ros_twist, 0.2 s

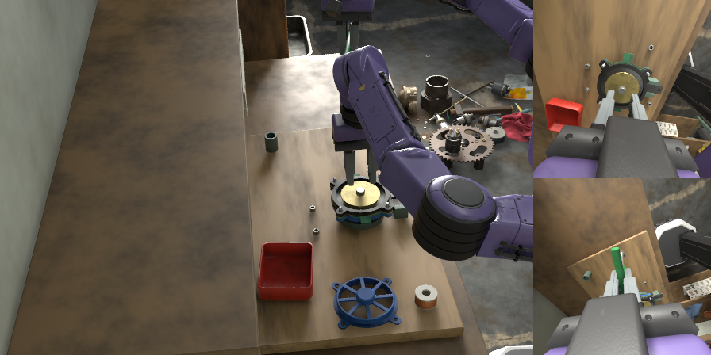R 452 -340 215, 0 0 -100, -99 17 0, 11. L 449 -67 113, 0 1 -100, -100 -7 0, 29. Base. Camera 538 1027 982, 6 -78 -62, -100 -1 -7

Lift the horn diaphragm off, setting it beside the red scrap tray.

right_twist: {linear: {x: 0.000, y: 0.000, z: 0.000}, angular: {x: 0.00, y: 0.00, z: 0.00}}
right_gripper: {position: 0.000}
left_twist: {linear: {x: 0.000, y: 0.000, z: 0.000}, angular: {x: 0.00, y: 0.00, z: 0.00}}
left_gripper: {position: 0.029}
cmd_vel: {linear: {x: 0.000, y: 0.000}, angular: {z: 0.00}}
